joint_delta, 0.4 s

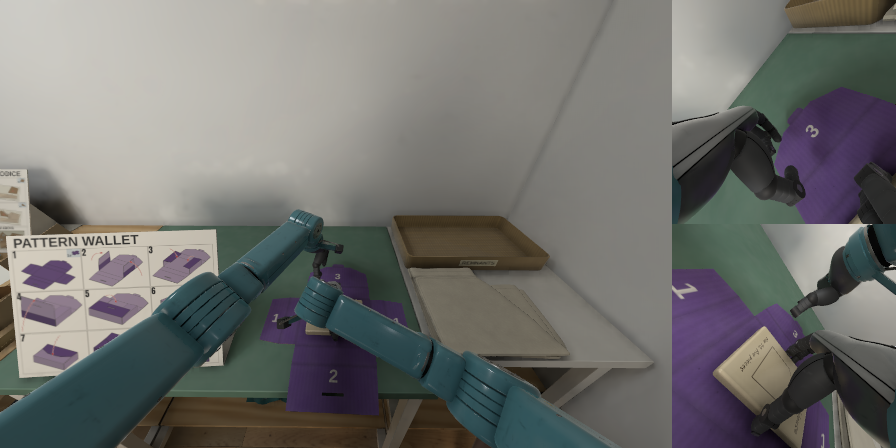R joints 54 0 -64 85 2 -97 57, 525 3 867, 3 -21 -98, 100 -2 3, 95, tips 16 -10 124, 21 100 125, 4 100 126. L joints 75 -8 -42 29 29 -66 17, 667 48 881, -19 3 -98, -96 18 19, 28, tips 16 -18 106, 16 -77 108, 6 -44 74. Torso joints 307. Base. Camera 158 0 1383, 84 0 -54, 1 -100 0

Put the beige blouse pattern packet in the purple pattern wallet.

R499500499501499499501501t501497499i500503500m500503500 L500500500499500500500501t499500500i501500500m500500500 B500500500
